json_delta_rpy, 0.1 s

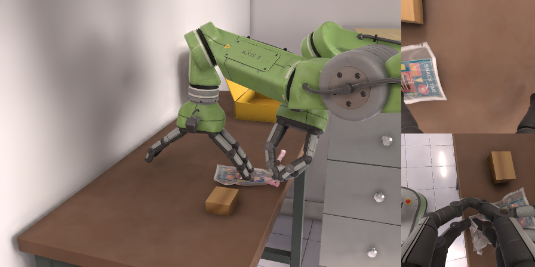R 509 130 817, 5 50 -86, 96 23 19, 0, tips 19 -3 147, 18 6 148, -18 12 147, -18 -2 146. L 679 176 793, 7 7 -100, 90 42 9, 126, tips 18 101 127, 18 -103 128, -18 -103 128, -18 102 129. Base. Camera 138 773 1175, 62 -70 -35, -76 -65 -3

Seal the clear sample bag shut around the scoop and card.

{"right": {"position": {"x": -0.2, "y": 0.0, "z": -0.3}}}
